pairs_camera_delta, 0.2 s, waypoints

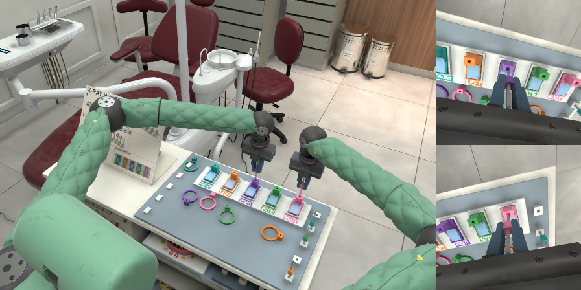R 301 142 1278, -1 77 64, 88 31 -35, 13. L 145 88 1339, 0 76 64, 88 31 -36, 13. Base. Camera 1055, 1 -77 -64

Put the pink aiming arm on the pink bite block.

R: position x=+0 y=+5 z=+3 rotation rx=+0.5 ry=+0.1 rz=-0.1 grip=-5 | L: position x=+0 y=+3 z=+3 rotation rx=-0.8 ry=-0.4 rz=-0.3 grip=-5 | base forward=+0 left=+0 turn_left=+0.0
